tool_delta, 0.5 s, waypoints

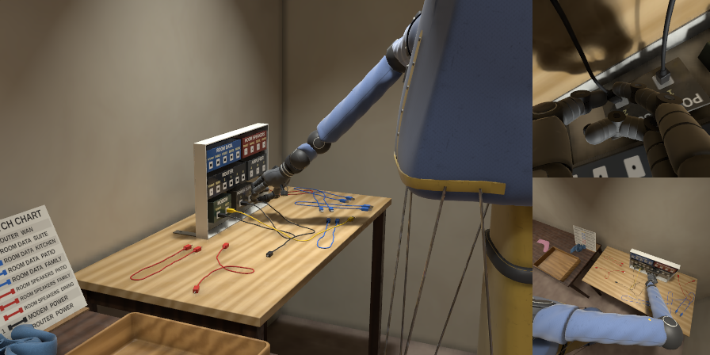R -47 677 2483, -65 66 37, -72 -38 -59, 0, tips 0 -31 167, 15 -3 170, -15 -25 119. Base. Camera 1573, 0 23 97, 100 0 0

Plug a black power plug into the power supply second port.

R496502499501500501501t500512495i500481487m500500500 B500500500
